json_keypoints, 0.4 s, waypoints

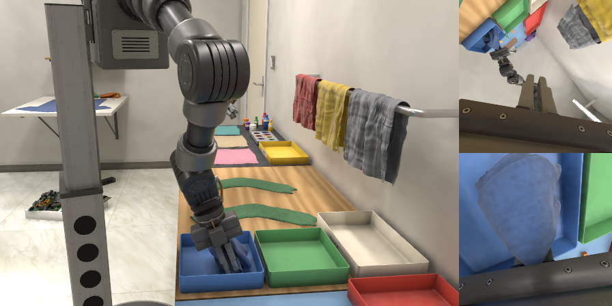R 182 -487 34, 30 -18 -94, 91 -23 34, 8. L 386 -23 307, -4 -98 -18, 59 -17 79, 8. Base. Camera -136 -1211 537, 38 88 -28, 92 -39 1
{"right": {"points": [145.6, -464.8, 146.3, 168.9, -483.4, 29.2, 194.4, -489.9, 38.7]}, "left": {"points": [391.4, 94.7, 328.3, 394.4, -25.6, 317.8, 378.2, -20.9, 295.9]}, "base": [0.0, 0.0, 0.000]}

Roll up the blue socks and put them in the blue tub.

{"right": {"points": [167.9, -471.4, 144.9, 192.7, -490.4, 28.4, 215.7, -496.2, 36.9]}, "left": {"points": [391.4, 94.8, 328.3, 394.7, -25.6, 318.2, 377.9, -20.7, 295.4]}}
